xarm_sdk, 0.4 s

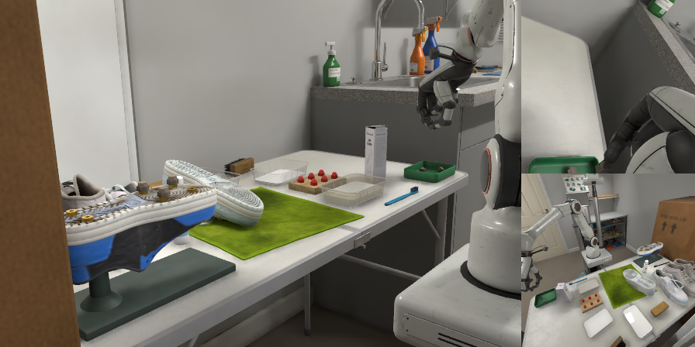R 436 -495 837, 0 1 -100, 85 -53 -1, 2, tips 25 49 155, 26 81 157, 9 64 89, -14 61 79, -31 59 72. Base. Camera -164 844 1072, 66 -71 -24, -73 -68 -3
arm.set_servo_cartesian([435.7, -494.7, 837.2, -179.4, -0.4, 57.8])
arm.set_gripper_position(11)
arm.move_thumb(24.6, 49.1, 155.0)
arm.move_index(25.7, 80.8, 156.8)
arm.move_middle(9.3, 63.5, 89.0)
arm.move_ring(-14.1, 61.1, 79.3)
arm.move_little(-31.1, 59.1, 72.2)
base.move(0.0, 0.0, 0.0)

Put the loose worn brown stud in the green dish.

arm.set_servo_cartesian([437.3, -494.7, 801.2, -179.8, 0.0, 57.8])
arm.set_gripper_position(0)
arm.move_thumb(25.7, 56.2, 152.0)
arm.move_index(26.7, 74.5, 153.4)
arm.move_middle(9.3, 63.0, 89.8)
arm.move_ring(-14.5, 60.8, 79.4)
arm.move_little(-30.4, 58.7, 72.7)
base.move(0.0, 0.1, 0.0)
